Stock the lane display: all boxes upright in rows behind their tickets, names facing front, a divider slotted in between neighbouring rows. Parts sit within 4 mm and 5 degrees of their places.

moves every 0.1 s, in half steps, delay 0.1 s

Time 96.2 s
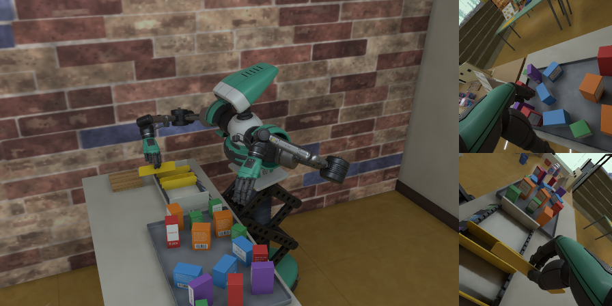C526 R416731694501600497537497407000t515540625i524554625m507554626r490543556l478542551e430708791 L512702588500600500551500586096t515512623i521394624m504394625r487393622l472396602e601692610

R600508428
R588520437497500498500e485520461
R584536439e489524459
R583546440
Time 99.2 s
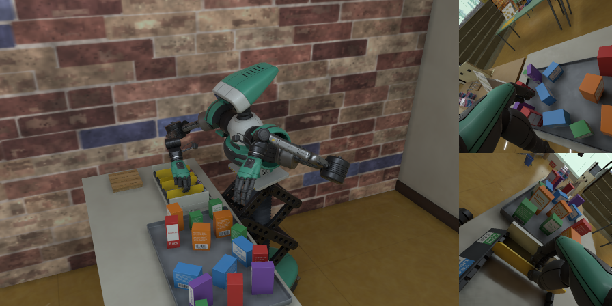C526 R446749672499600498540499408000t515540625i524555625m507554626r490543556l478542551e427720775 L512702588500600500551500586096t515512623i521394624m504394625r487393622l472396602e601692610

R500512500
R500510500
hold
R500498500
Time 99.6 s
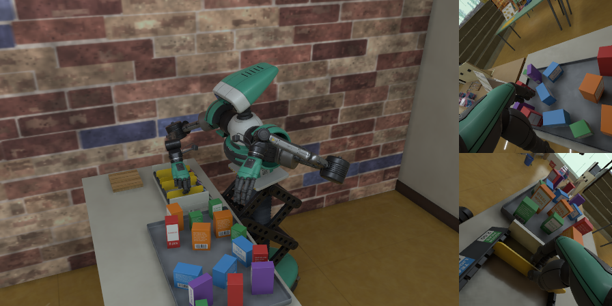C526 R446751671499600498540499408000t515540625i524554625m507553625r490543556l478542551e427721775 L512702588500600500551500586096t515512623i521394624m504394625r487393622l472396602e601692610

hold
R500500500
hold
Ri499497499
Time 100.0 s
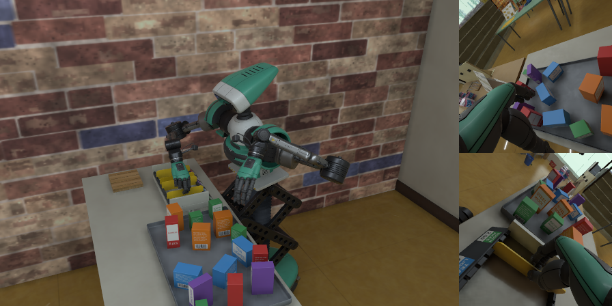C526 R446751671499600498540499408000t515540625i524554625m507554625r490543556l478542551e427721775 L512702588500600500551500586096t515512623i521394624m504394625r487393622l472396602e601692610

hold
Rt501506498i500498500m499497499
R500498500t500501500i500499500m500499500
Rt500499500i500501500m500501500
R502498501t500498500m500502500
R502494501t500498499i500502499m500502499
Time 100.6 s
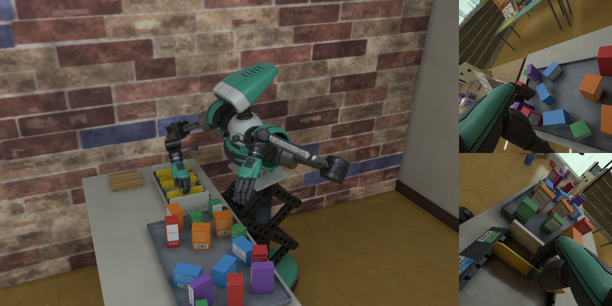C526 R446750671499600498540499408002t515539625i524556625m507555626r490543556l478542551e427721775 L512702588500600500551500586096t515512623i521394624m504394625r487393622l472396602e601692610

R499486502t500497500i500503500m500503500
R500474500t500492500i500508500m500508500r500499502l500499501
R501460496500498500500t500488500i500513501m500512500r500498506l501498505
R505452481500492500500t500484500i500517501m500515500r500499504l500499503
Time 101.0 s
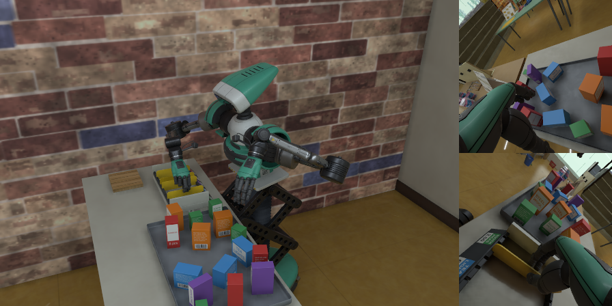C526 R446746671499600498541499409018t515531625i524564625m507563626r490542558l478541553e426719774 L512702588500600500551500586096t515512623i521394624m504394625r487393622l472396602e601692610

R512456454500480500500t500483500i500518500m500517500r501497504l501499505
R521460423501468498500t500482500i500518500m500517500r500498504l501499504
R528460393503458500500t500482500i500518500m500517500
R531456380503452500500t500482500i500516500m500517500r500500502l500500502
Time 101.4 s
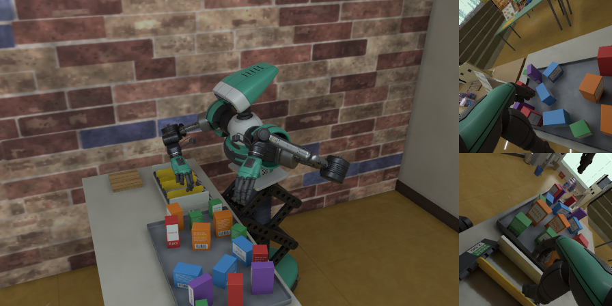C526 R449737657500600499558499419062t515509625i524588626m507585626r490539564l479539558e422718753 L512702588500600500551500586096t515512623i521394624m504394625r487393622l472396602e601692610

R532456381502450501500t500485500i500513500m500517500r500501502l500500501
R530460397500458500500t500485498i500509499m500515499
R524470423500468500500i500507498
R513480452500480500500
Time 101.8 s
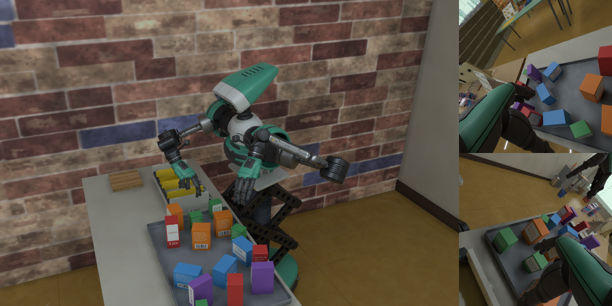C526 R455729636500600501580500440096t515490624i524602625m507604625r490540566l479539559e426711725 L512702587500600500551500586096t515512623i521394624m504394625r487393622l472396602e601692610

R504490478
R499496494497498500500
hold
hold
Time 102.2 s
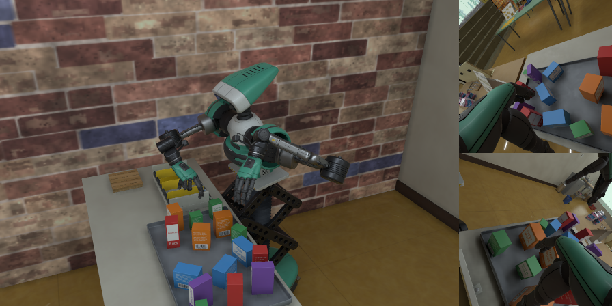C526 R456728633500600500582500443096t515488623i524605624m507605625r490540566l479539559e427710721 L512702588500600500551500586096t515512623i521394624m504394625r487393622l472396602e601692610

hold
hold
B499504498
B497511496
B494520492
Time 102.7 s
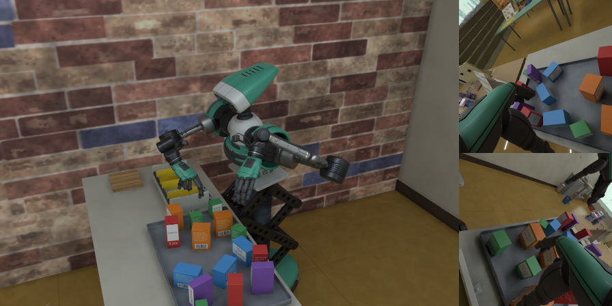C526 R456728633500600499582499443096t515488623i524605624m507605625r490540566l479539559e427710721 L512702587500600500552500586096t515512623i521394624m504394625r487393622l472396602e601692610

R506500495 B492528489
B490535486
B489540485
B488545483
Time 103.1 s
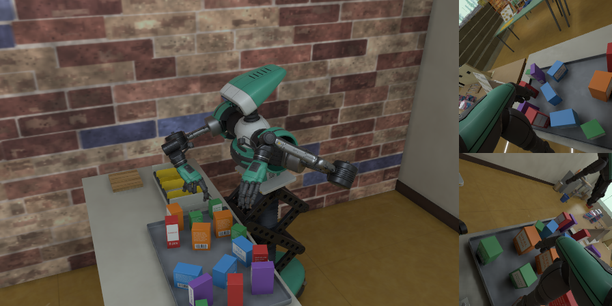C526 R464728625500600500580499440096t515488623i524605624m507605625r490540566l479539559e438710715 L518702577500600500555500584096t515512623i521394624m504394625r487393622l472396602e608692596

B487548482
B487549481
B487549481
B487547481
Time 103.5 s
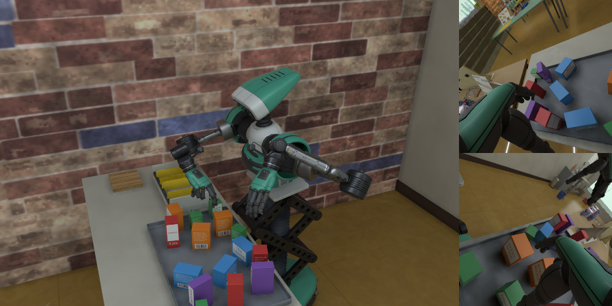C526 R473728614500600500577500436096t515488623i524605624m507605625r490540566l479539559e452710704 L525702563500600500559500581096t515512623i521394624m504394625r487393622l472396602e616692577

B488544483
B489538485
B491532488
B493525490
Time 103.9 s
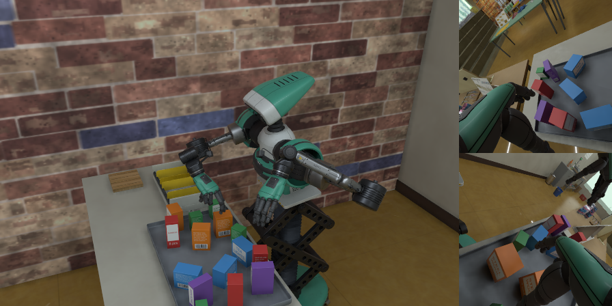C526 R481728604500600500574500432096t515488623i524605624m507605625r490540566l479539559e464710696 L530702551500600501563500578096t515512623i521394624m504394625r487393622l472396602e621692562

B496517493
B497509497
B498505498
B496508497
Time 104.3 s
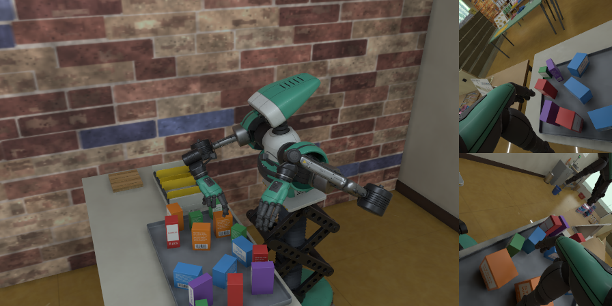C526 R483728601500600500573500432096t515488623i524605624m507605625r490540566l479539559e467710693 L532702548500600501564500577096t515512623i521394624m504394625r487393622l472396602e623692557

B493515493
B489523491
B487530488
B485536486
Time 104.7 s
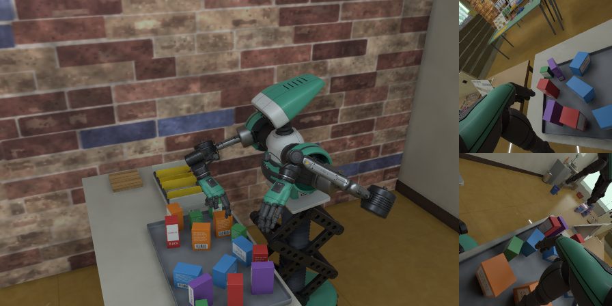C526 R488728597500600499571499430096t515488623i524605624m507605625r490540566l479539559e474710689 L535702542500600500566500576096t515512623i521394624m504394625r487393622l472396602e627692549

B483540484
B481543482
B480545481
B480546481
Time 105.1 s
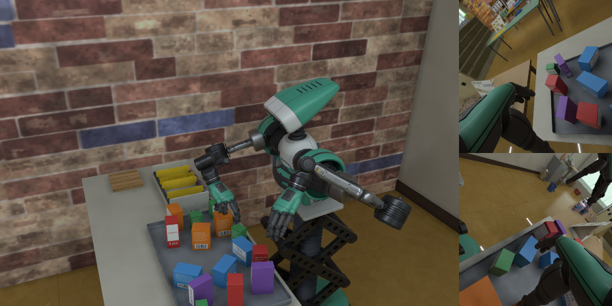C526 R496728589500600500568499427096t515488623i524605624m507605625r490540566l479539559e485710682 L541702532500600500569500573096t515512623i521394624m504394625r487393622l472396602e632692537

B480545482
B481543483
B483539484
B485535486
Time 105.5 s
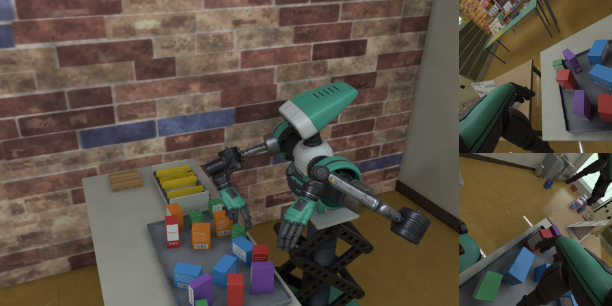C526 R507728577500600500564500423096t515488623i524605624m507605625r490540566l479539559e502710670 L549702518500600500573500569096t515512623i521394624m504394625r487393622l472396602e640692516

B487529488
B490522491
B494515494
hold
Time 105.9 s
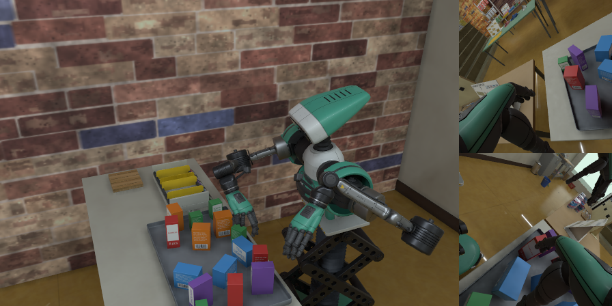C526 R512728571500600500562500421096t515488623i524605624m507605625r490540566l479539559e509710664 L552702510500600500574500567096t515512623i521394624m504394625r487393622l472396602e643692506

hold
hold
hold
hold
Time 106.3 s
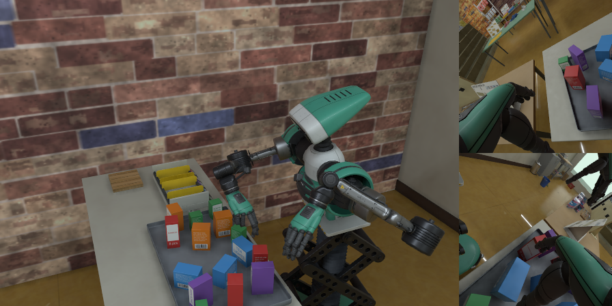C526 R511728571500600500562499421096t515488623i524605624m507605625r490540566l479539559e510710664 L551702511500600500575500567096t515512623i521394624m504394625r487393622l472396602e643692506

hold
hold
hold
hold
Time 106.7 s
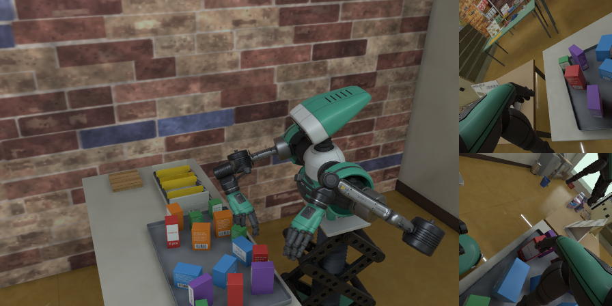C526 R511728571500600500562500421096t515488623i524605624m507605625r490540566l479539559e510710664 L551702510500600500575500567096t515512623i521394624m504394625r487393622l472396602e643692506

hold
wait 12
R499520502
R498540503500502500500
R498550503
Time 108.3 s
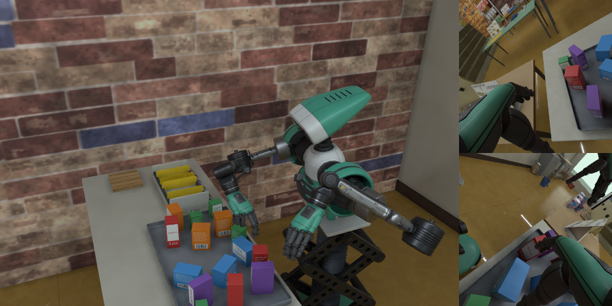C526 R511729571500600500562500421096t515488623i524605624m507605625r490540566l479539559e510711664 L551702510500600500575500567096t515512623i521394624m504394625r487393622l472396602e643692506

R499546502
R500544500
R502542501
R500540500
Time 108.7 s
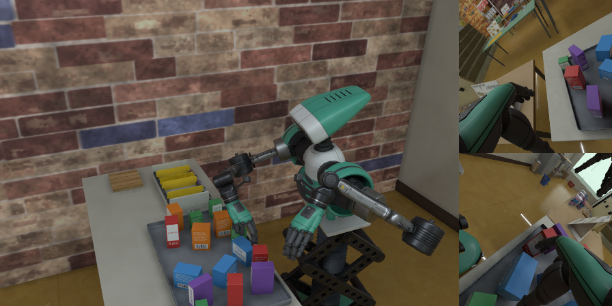C526 R511739571500600500561500421096t515488623i524605624m507605625r490540566l479539559e511716666 L551702511500600500575500567096t515512623i521394624m504394625r487393622l472396602e643692506

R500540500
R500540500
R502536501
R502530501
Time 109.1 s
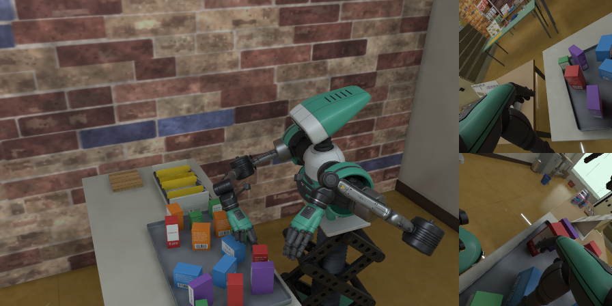C526 R511747571500600500561500421096t514484621i524605624m507605625r490540566l479539559e513719666 L552702511500600500575500567096t515512623i521394624m504394625r487393622l472396602e643691506

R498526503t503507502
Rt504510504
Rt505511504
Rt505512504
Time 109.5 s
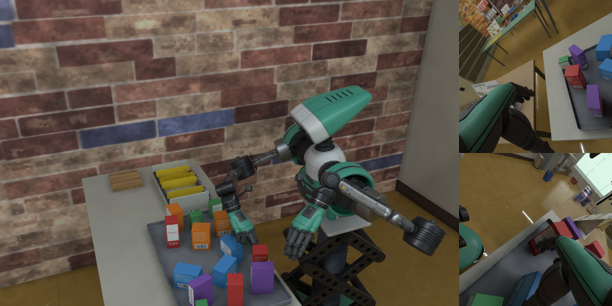C526 R512748571497600502561503421096t512482620i524605624m507605625r490540566l479539559e512719666 L552702511500600500575500567096t515512623i521394624m504394625r487393622l472396602e643691506

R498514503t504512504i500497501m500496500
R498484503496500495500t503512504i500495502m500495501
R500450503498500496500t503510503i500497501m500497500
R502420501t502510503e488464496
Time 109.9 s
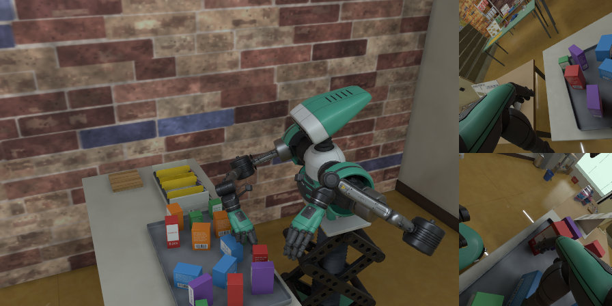C526 R511747572497600503561504421096t514486622i524602625m507602625r490540566l479539559e512718666 L552702511500600500575500567096t515512623i521394624m504394625r487393622l472396602e643692506

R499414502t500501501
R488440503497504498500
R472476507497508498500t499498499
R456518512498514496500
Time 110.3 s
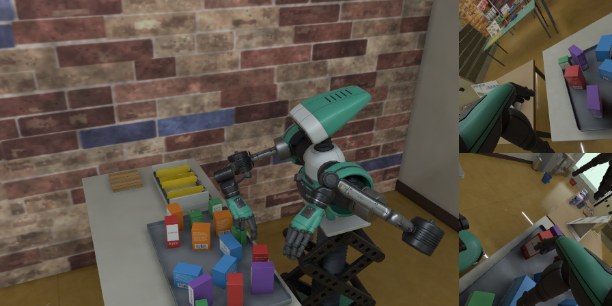C526 R510732572499600501560502420094t515493624i524601625m507601625r490540566l479539559e510711665 L552702511500600500575500567096t515512623i521394624m504394625r487393622l472396602e643691506

R448544513498516496500
R452550514500516497500t500499500
R464538511498512499500t500498500
R481520505
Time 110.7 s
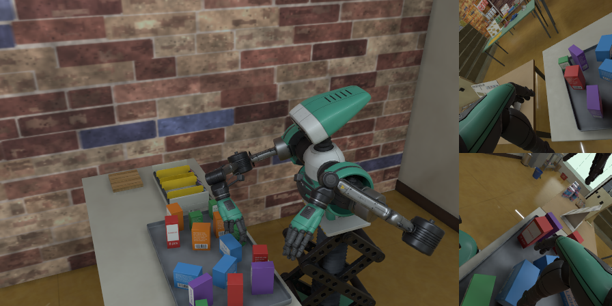C526 R500739574501600500551500414095t515492624i524601625m507601625r490540566l479539559e511715669 L551702511500600500575500567096t515512623i521394624m504394625r487393622l472396602e643692506

R493508502500502500500t500501500
hold
R500500500
R500504500t500497500i500503500m500503501
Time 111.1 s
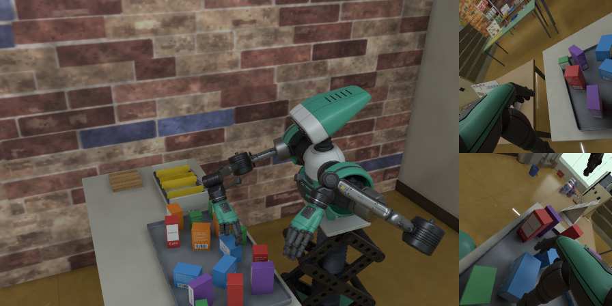C526 R499741575501600500550499413094t515492624i524601625m507601625r490540566l479539559e511716669 L551702510500600500575500567096t515512623i521394624m504394625r487393622l472396602e643691506

R497520500t500496499i500504499m500504500
R496538502502502501500
R496546502
R499540502
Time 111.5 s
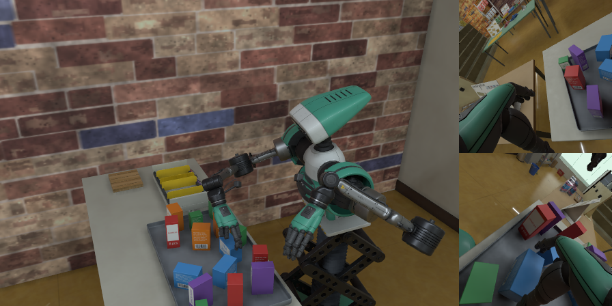C526 R498746575501600500549500413096t515489623i524605624m507605625r490540566l479539559e511717670 L551702511500600500575500567096t515512623i521394624m504394625r487393622l472396602e643691506

R500524500
hold
hold
hold
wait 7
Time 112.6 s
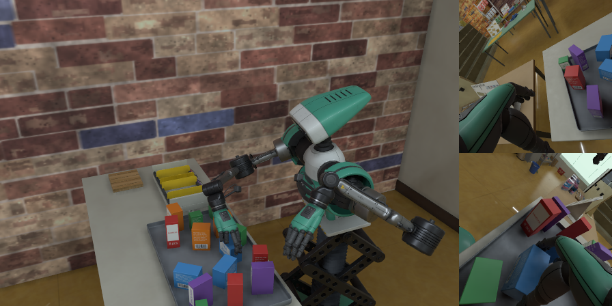C526 R498751575501600501549500413096t515489623i524606624m507605625r490540566l479539559e512719670 L551702511500600500575500567096t515512623i521394624m504394625r487393622l472396602e643691506

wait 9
Rt500506501i500496501m500497500
Rt500509501i500491501m500494500
Rt500508501i500496501m500494500
Rt500501500m500494500
Rm500494500
Rt500505501i499496501m500498501
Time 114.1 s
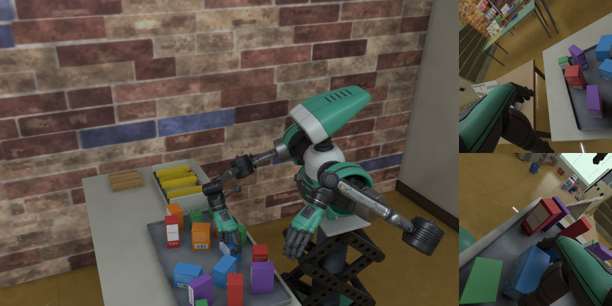C526 R498751575501600500549500413091t515494624i524602625m507598625r490540566l479539559e512719670 L551702511500600500575500567096t515512623i521394624m504394625r487393622l472396602e643691506

Rt500514502i499493501m500497501r500500498l500500499
Rt500521502i499491502m500494501r500500497l501500497
Rt501521502i500491502m500491500
R499480502500502500500r500500497l501501497
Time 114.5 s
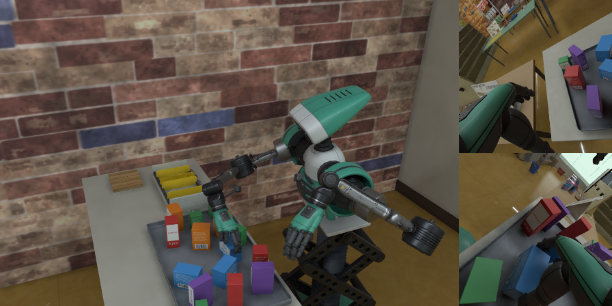C526 R498751575501600500549500413087t515497625i524600626m507598626r490540563l479539557e512719670 L551702511500600500575500567096t515512623i521394624m504394625r487393622l472396602e643691506

R498452506500504500500i500490502r500500497
R496416512500508500500l500500498e484462511
R493390520500516500500m499491500r500500497l500500498e482450517
R484384538500530500500e483452535
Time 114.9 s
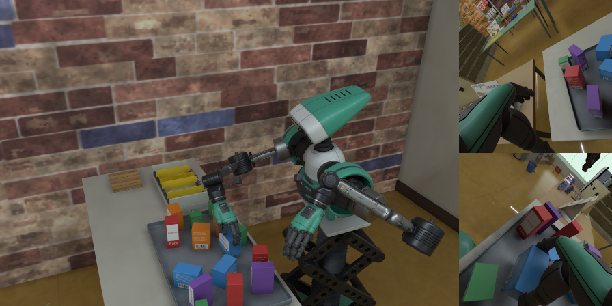C526 R497736577501600500543500410087t515497625i524600626m507598625r490540560l479540554e510713672 L551702510500600500575500567096t515512623i521394624m504394625r487393622l472396602e643692506

R476398555500544500500r500501497l500501498e489462554
R473430565501552498500e495476569
R473456565500554500500e503484572
R472480574500560500500t500519501r500501499l500501498
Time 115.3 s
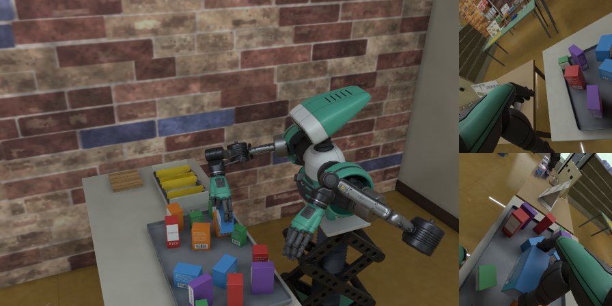C526 R492720589501600500511500401087t515497625i524600626m506598625r490541557l478541552e509707685 L551702511500600500575500567096t515512623i521394624m504394625r487393622l472396602e643692506

R467492583500568500500
R464498591501574498500
R463500592501576498500t501518501r499501499
R463498592500576500500
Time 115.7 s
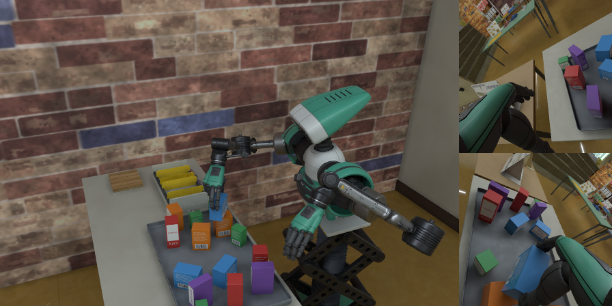C526 R485719607501600500461500408086t514498625i524600626m506598625r490542556l478542551e514707703 L551702511500600500575500567096t515512623i521394624m504394625r487393622l472396602e643692506

R464500591502576501500
R464500591503578500500
R463500592503578500500
R463504592500578500500
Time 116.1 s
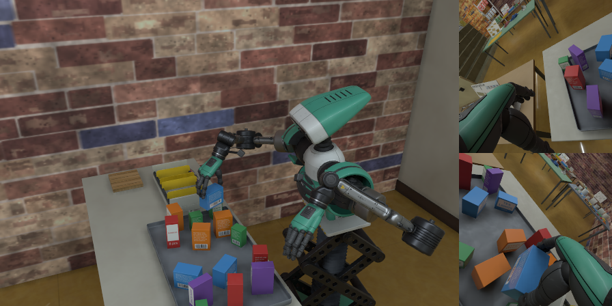C526 R478720626501600500419500441086t514497624i524599626m506598625r490542556l478542551e520705715 L551702511500600500575500567096t515512623i521394624m504394625r487393622l472396602e643692506

R461506591500576500500e524486538
R461510591501576498500
R460510593503578500500
R463512592503578500500
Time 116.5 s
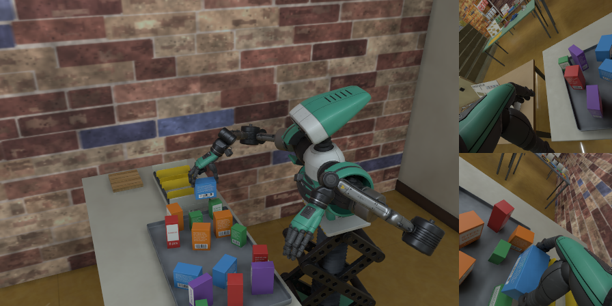C526 R470722645500600499400500492086t514497624i524599626m506598625r490542556l478542551e525703722 L551702511500600500575500567096t515512623i521394624m504394625r487393622l472396602e643692506

R463512592503576500500
R463512592503576500500
R463512592500578500500
R461512591500578500500e495496496
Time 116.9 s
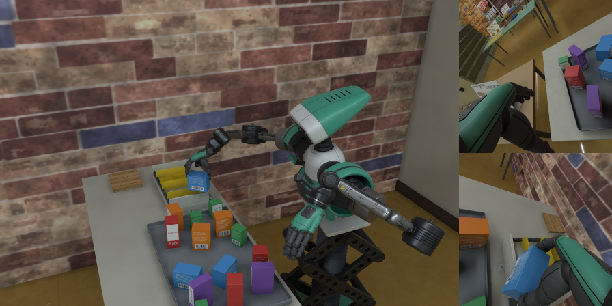C526 R463724664500600499410500544086t514497624i524599626m506598625r490542556l478542551e526703723 L551702511500600500575500567096t515512623i521394624m504394625r487393622l472396602e643692506

R461512591501578498500e493496492
R462514589501574498500e490488490
R464516583501570498500e491468496
R472516569503558500500e491460498
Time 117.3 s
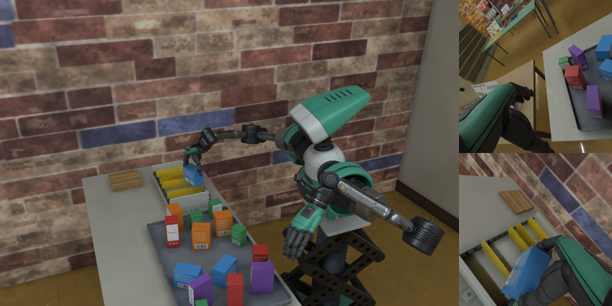C526 R455727682500600499445501583086t514497624i524599626m506598625r490542556l478542551e525700723 L551702511500600500575500567096t515512623i521394624m504394625r487393622l472396602e643691506

R480508553502544501500e492468497
R489504527500524500500e495484496
R497500510500510500500e497492498
hold
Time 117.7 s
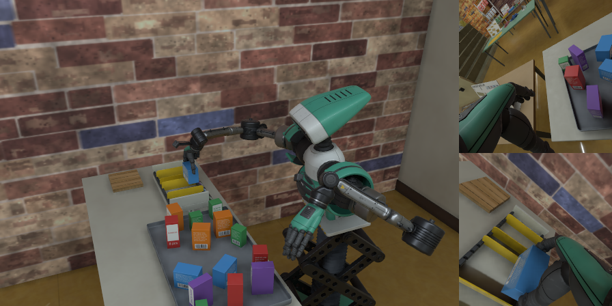C526 R452729689499600499463501593086t514497624i524599626m506598625r490542556l478542551e524696722 L551702511500600500575500567096t515512623i521394624m504394625r487393622l472396602e643691506

hold
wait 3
R500498497
hold
hold
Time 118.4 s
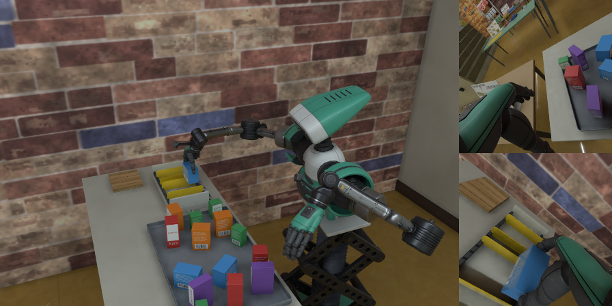C526 R452729689499600499463500593086t514497624i524599626m506598625r490542556l478542551e524696722 L551702511500600500575500567096t515512623i521394624m504394625r487393622l472396602e643692506

hold
R504504498
R508508496499500502500
R509508494
R506506495
